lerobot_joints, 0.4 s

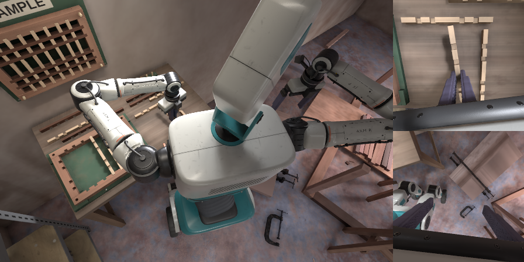R joints 46 117 -22 138 -57 94 -146, 225 -370 1038, 0 0 -100, 0 -100 0, 128. L joints 91 33 -100 116 87 -81 115, 380 102 858, 1 0 -100, 53 -84 1, 11. Torso joints 338. Base. Camera -162 194 1729, 45 -19 -87, -24 -97 9
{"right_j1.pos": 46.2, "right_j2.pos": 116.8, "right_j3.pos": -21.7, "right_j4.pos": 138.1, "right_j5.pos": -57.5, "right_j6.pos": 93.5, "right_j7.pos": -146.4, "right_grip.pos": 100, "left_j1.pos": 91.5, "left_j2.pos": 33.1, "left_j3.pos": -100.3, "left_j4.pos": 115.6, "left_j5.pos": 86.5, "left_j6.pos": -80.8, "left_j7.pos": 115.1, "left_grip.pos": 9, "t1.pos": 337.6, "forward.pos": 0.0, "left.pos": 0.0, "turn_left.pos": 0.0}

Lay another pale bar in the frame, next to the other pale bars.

{"right_j1.pos": 46.4, "right_j2.pos": 116.9, "right_j3.pos": -22.5, "right_j4.pos": 138.4, "right_j5.pos": -57.9, "right_j6.pos": 93.0, "right_j7.pos": -146.4, "right_grip.pos": 100, "left_j1.pos": 93.8, "left_j2.pos": 50.6, "left_j3.pos": -101.0, "left_j4.pos": 126.6, "left_j5.pos": 87.1, "left_j6.pos": -82.2, "left_j7.pos": 106.0, "left_grip.pos": 0, "t1.pos": 340.5, "forward.pos": 0.0, "left.pos": 0.0, "turn_left.pos": 0.0}
